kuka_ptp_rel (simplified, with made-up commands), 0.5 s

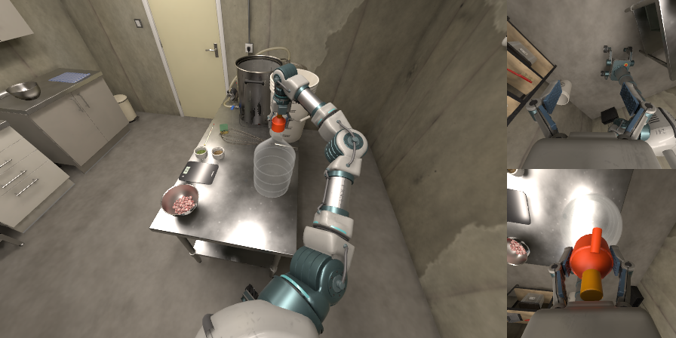R joints 135 63 -120 61 -83 103 -145, 483 -598 437, 9 -9 -99, -66 -75 1, 60. L joints -22 140 35 64 131 -110 7, 449 428 584, 0 0 -100, 0 -100 0, 96. Torso joints 407. Base. Head -43 48. Camera 55 -54 908, 49 -45 -75, -68 -74 0

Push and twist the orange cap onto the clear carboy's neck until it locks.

R: PTP_REL {A1 -4.19, A2 -3.49, A3 0.17, A4 -8.72, A5 4.30, A6 3.10, A7 0.76}
R: GRIP(53.5)
L: PTP_REL {A1 0.10, A2 -0.06, A3 -0.01, A4 0.11, A5 -0.01, A6 0.00, A7 0.05}
